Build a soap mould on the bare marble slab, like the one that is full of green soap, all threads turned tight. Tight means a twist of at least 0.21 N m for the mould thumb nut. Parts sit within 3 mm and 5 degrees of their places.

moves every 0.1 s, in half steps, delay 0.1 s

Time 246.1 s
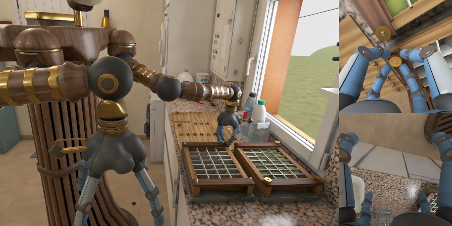C520 R476591355500600500545500589196t500390679i609500679m500609679r391500679e372533355 L589644538500600500544500410035t500527679i528500679m500473679r473500679e503556483

L500498502500406500500e502492502
L498500502500406500500
L498498502500404500500e502496502
L498500502500404500500
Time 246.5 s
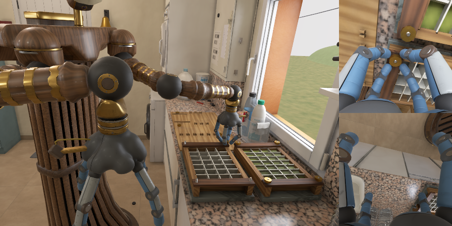C520 R476591355500600500545500589196t500390679i609500679m500609679r391500679e372533355 L589644538500600500592500462035t500527679i528500679m500473679r473500679e503554483

L498500502500410500500e502496502
L498500502500424500500
L498498502500446500500
L498498502500474500500
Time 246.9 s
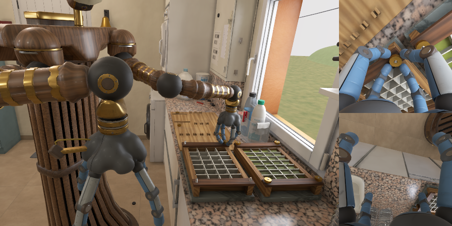C520 R476591355500600500545500589196t500390679i609500679m500609679r391500679e372533355 L589644538500600500597500523035t500527679i528500679m500473679r473500679e503553483

hold
hold
L499500504500502500500t500498500i498500500m500502500r502500500
L499500504500504500500t500495500i495500500m500505500r505500500
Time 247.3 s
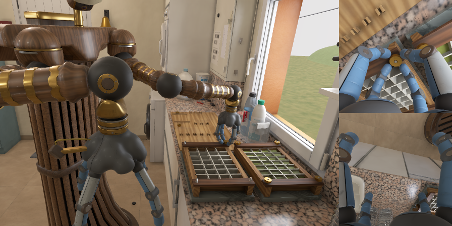C520 R476591355500600500545500589196t500390679i609500679m500609679r391500679e372533355 L589644538500600500596500529035t500527679i528500679m500473679r473500679e503553483

L500498502500510500500e502496502
L500498502500518500500t500495500i494500500m500505500r505500500
L498498502500540498500t500495500i494500500m500505500r505500500
L498500502500566500500t500500499i494500500m500505500r503500500e500506500
